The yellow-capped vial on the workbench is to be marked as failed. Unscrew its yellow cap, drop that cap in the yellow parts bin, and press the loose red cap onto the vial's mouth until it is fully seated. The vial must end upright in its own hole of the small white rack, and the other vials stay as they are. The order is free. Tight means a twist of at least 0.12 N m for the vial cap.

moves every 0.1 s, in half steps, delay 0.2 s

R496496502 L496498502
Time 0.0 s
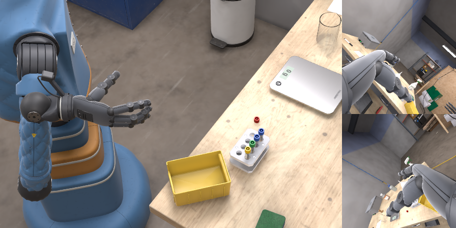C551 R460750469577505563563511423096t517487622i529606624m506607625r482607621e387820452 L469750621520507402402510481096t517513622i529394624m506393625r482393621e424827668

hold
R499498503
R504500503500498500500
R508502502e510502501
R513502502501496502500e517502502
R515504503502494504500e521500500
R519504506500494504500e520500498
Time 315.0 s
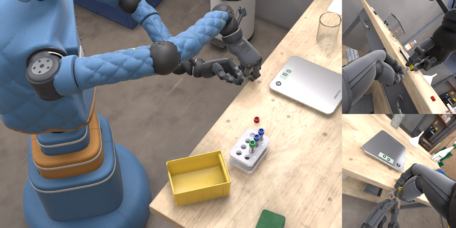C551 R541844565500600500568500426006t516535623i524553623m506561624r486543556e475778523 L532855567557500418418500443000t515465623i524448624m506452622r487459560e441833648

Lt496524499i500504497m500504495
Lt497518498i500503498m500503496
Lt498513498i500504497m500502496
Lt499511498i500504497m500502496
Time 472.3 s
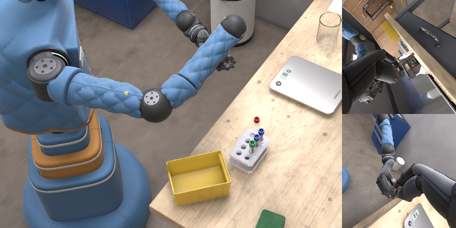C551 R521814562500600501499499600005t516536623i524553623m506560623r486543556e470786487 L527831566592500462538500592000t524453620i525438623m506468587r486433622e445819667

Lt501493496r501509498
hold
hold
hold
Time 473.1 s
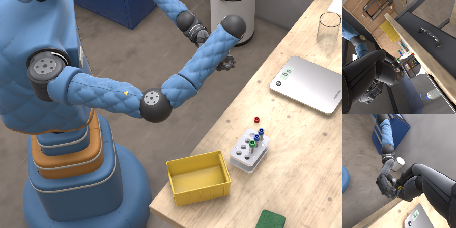C551 R521814562501600501499499600004t516536623i524553623m506561623r486543556e470786488 L527831566592500462538500592000t524453619i525438623m506468587r486434623e445819667

Lm500494509r501512496
hold
hold
hold
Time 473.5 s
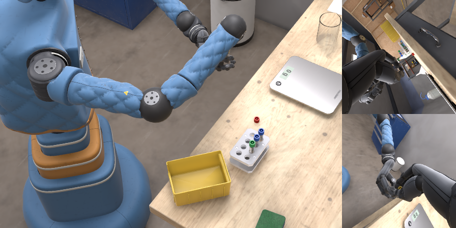C551 R521814562501600501499499600005t516536623i524553623m506561623r486543556e470786488 L527831566592500462538500592000t524453620i525439623m506468588r486435623e445819667

hold
hold
R505504488 L508502493
R515508478 L517508482
R521512472 L521512475
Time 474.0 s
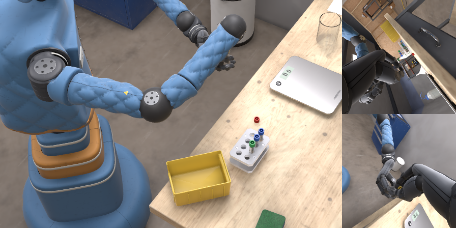C551 R521815562501600501499499600005t516536623i524553623m506561623r486543556e470786488 L527831566592500462538500592000t524453620i525439623m506468588r486435623e445819667

R521514472 L522512474
R521514472 L522512474
R521514472 L520512473
R521516475 L521514475
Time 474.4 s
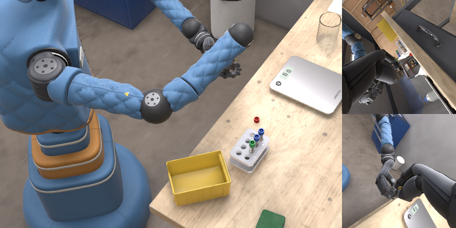C551 R527818555500600501500499600004t516536623i524553623m506561623r486543556e470788488 L533834559592500462538500592000t524452620i525439623m506469588r486435622e448818657

R520516478 L519516476
R518514483 L516514480
R514514488 L513512486
R511512492 L510512490
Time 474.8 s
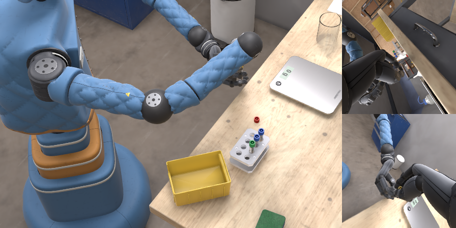C551 R532822550500600501499499600004t516536623i524553623m506561623r486543556e471789489 L537838553592500462538500592000t524452620i525439623m506469588r486437622e450818647

R512512493 L509512491
R511512494 L509512491
R508514493 L507512492
R508512493 L507512492
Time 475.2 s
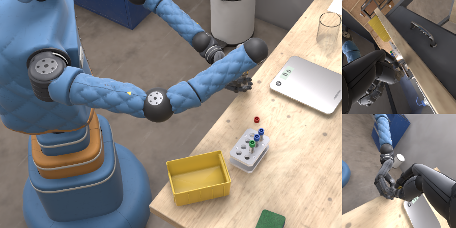C551 R536825548500600500500500600004t516536623i524553623m506561623r486543556e472790491 L541842551592500462538500592000t525452620i525439623m506469588r486438622e450818641

R506512494 L506510494
R503506496 L502504499
hold
L495496503
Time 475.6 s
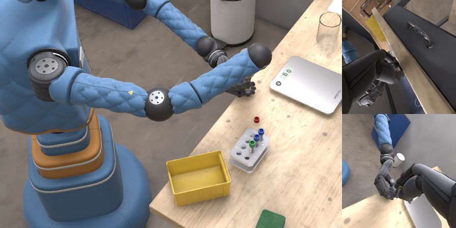C551 R538828546500600500500500600004t516536623i524553623m506561623r486543556e472791493 L543845549592500462538500592000t525452620i525439623m506469588r486438622e450818635

hold
R496498502
hold
Rt503527488
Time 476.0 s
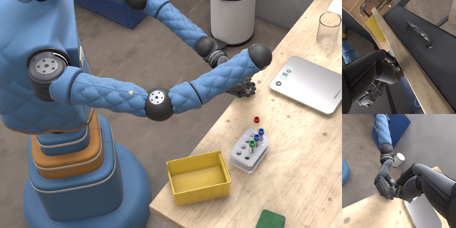C551 R538828547500600500499500600004t516536623i524553623m506561623r486543556e472791493 L542845549592501462538500592000t525452620i525439623m506469588r486438622e450818635

hold
L496496505
hold
L495496503
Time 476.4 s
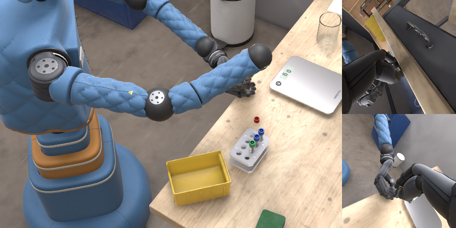C551 R538828547500600500500500600004t516536623i524553623m506561623r486543556e472791493 L542845549592501462538500592000t525452620i525439623m506469588r486438622e450818635

hold
hold
R496500502 L495498503
R496504502 L495500503
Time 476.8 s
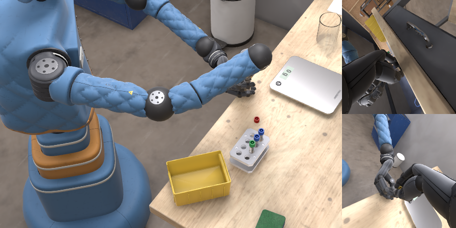C551 R538828547500600500499500600004t516536623i524553623m506561623r486543556e472791493 L542845549592501462538500592000t525452620i525439623m506469588r486438622e450818635

R496504502 L495502503
R497504499
R497504499 L496500502
hold
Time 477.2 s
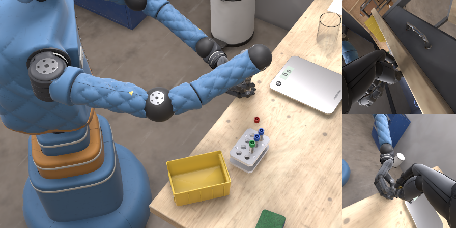C551 R538829547500600500499500600004t516536623i524553623m506561623r486543556e472792493 L542846549592501462538500592000t525452620i525439623m506469588r486438622e450818635

L495498503
hold
hold
R496496502
